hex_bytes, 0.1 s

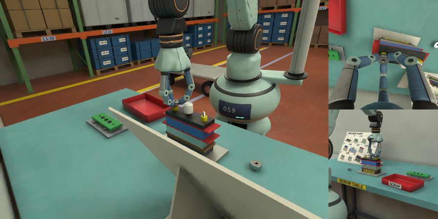R 14 217 527, 0 100 0, 42 0 -91, 20, tips 0 -18 145, 16 10 145, -15 9 145. Base. Camera 357, -3 42 91, 100 7 0

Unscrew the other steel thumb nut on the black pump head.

7FF801805800802524E29800800800800800800800800800800800800
